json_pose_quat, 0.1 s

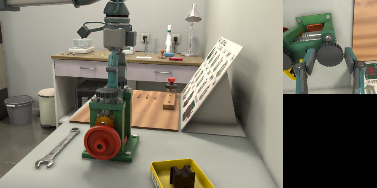R 777 97 174, 0 0 -100, 8 100 0, 57. Base. Camera 931 -569 336, -13 95 -28, 99 14 3
{"arm": {"position": [0.777, 0.097, 0.174], "rotation": [0.001, -0.041, -0.999, -0.001], "gripper": 0.057}, "base": [0.000, 0.000, 0.000]}

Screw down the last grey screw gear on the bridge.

{"arm": {"position": [0.777, 0.097, 0.175], "gripper": 0.017}}
